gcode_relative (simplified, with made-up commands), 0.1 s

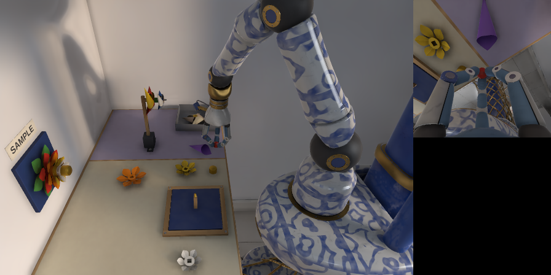R 302 -287 76, 3 2 -100, -95 -31 -3, 13, tips 0 -14 147, 12 8 147, -13 7 146. Base. Camera 413 467 660, -8 -80 -59, -100 10 0

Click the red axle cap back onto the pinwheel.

G91 G1 X3.2 Y-3.8 Z8.9 A0.5 B-2.8 C2.1 S0.1
M100 (thumb) 0.0 2.6 -1.5
M100 (index) -1.0 -1.0 -1.0
M100 (middle) 1.0 -1.0 -1.0
